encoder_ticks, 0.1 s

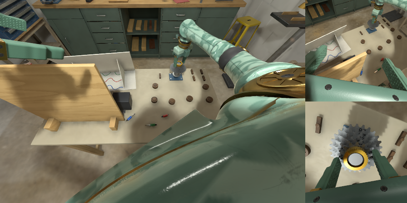R joints 50 53 -37 59 96 -109 -148, 487 -535 132, 0 0 -100, -5 -100 0, 62. L joints 94 40 -58 124 -114 80 -10, 401 21 506, 35 -71 -61, -93 -33 -15, 110. Torso joints 439. Base. Camera 93 -40 621, 43 -30 -85, -57 -82 0
2613,2649,1624,2714,3143,810,361,62,3116,2504,1384,3457,753,2955,1936,110,439,0,0,2048

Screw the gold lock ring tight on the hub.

2615,2647,1624,2709,3141,810,364,30,3116,2504,1384,3457,753,2955,1936,110,439,0,0,2048
